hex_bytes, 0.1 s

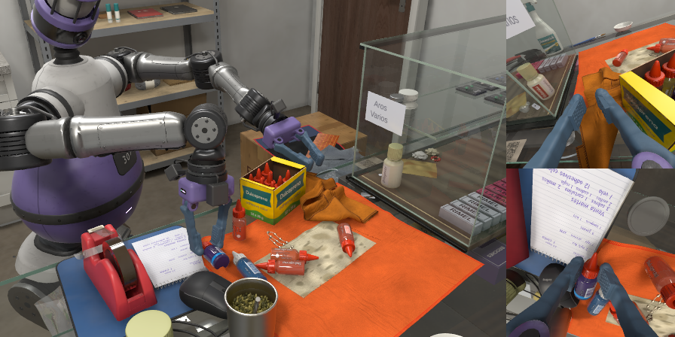R -87 525 682, -4 97 -22, 81 16 56, 22. L 124 495 930, 61 31 -73, -78 5 -63, 16. Camera 564, -1 48 88, 100 1 0

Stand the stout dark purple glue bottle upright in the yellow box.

800802800800800800DFF7CC7FE87F8128107EED6E
